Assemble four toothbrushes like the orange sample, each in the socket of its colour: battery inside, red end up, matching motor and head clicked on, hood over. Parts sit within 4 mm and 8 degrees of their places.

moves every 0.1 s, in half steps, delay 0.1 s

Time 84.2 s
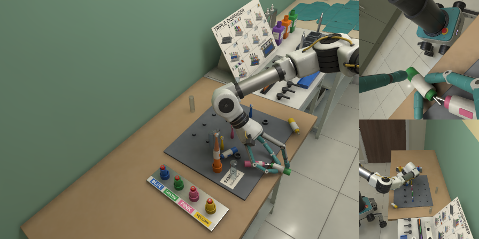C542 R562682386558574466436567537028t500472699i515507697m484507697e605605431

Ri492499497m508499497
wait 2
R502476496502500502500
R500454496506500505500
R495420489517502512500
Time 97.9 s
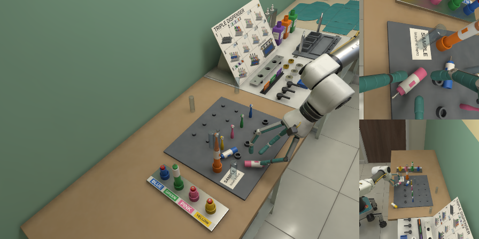C542 R546670391441581500472480594042t500472699i523514699m476514699e660580433

R502554496t500508498i490494497m510494497
R502550496t500501500i499499500m501499500
R502534496t500506499i495497499m506497499
Rt500497501i505503502m495503502
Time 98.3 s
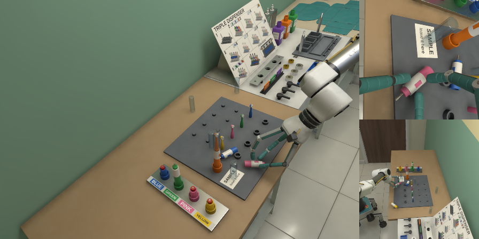C542 R546677391439580499471479593027t500479698i517510697m483510698e658581434

hold
hold
hold
hold
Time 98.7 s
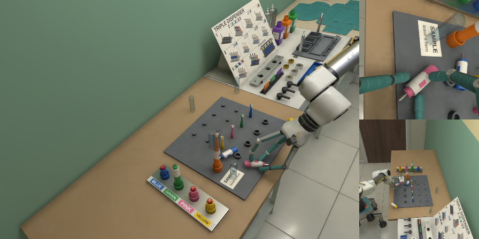C542 R546680391439580499471479593036t500476699i521512699m479512699e657582434

hold
Rt500506500m504497501
Rm509495497
Rt500507499m509494497
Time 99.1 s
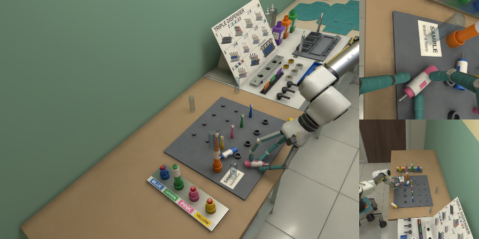C542 R546680391440580499471479593032t500479699i521512699m481511700e657582434

Rt500507499m509495497
Rt500508498m508494496
Rm508493497
Rt500506499m506491497
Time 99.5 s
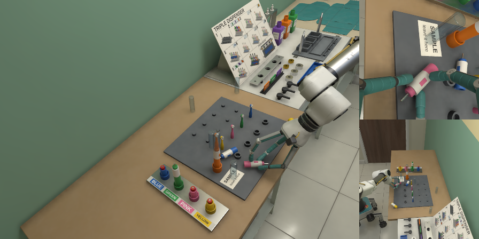C542 R546680391440580499471479593026t500482699i521512699m488510697e657582434

Rm504491498
hold
hold
R500476498494502497500
